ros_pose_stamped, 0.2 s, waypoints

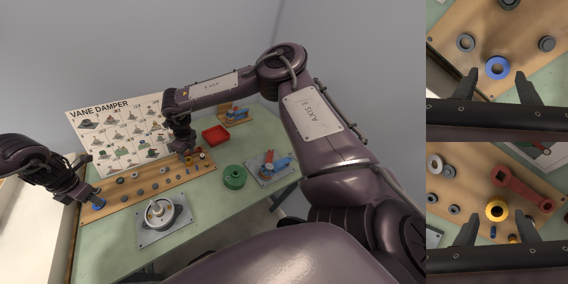R 537 -106 61, 0 0 -100, 60 -80 0, 55. L 503 272 44, 0 0 -100, -70 -72 0, 57. Base. Camera 129 -34 570, 62 -30 -73, -44 -90 0
right_pose: {position: {x: 0.5374, y: -0.1056, z: 0.0614}, orientation: {x: 0.949, y: 0.314, z: -0.001, w: 0.000}}
right_gripper: {position: 0.0548}
left_pose: {position: {x: 0.5032, y: 0.2715, z: 0.0439}, orientation: {x: 0.926, y: -0.377, z: 0.000, w: 0.003}}
left_gripper: {position: 0.0570}
base: {forward: 0.0000, left: 0.0000, turn_left: 0.000}

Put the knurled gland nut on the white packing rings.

right_pose: {position: {x: 0.5372, y: -0.1052, z: 0.0538}, orientation: {x: 0.949, y: 0.314, z: -0.001, w: 0.000}}
left_pose: {position: {x: 0.5032, y: 0.2717, z: 0.0438}, orientation: {x: 0.926, y: -0.377, z: 0.000, w: 0.003}}
base: {forward: 0.0001, left: -0.0001, turn_left: 0.000}
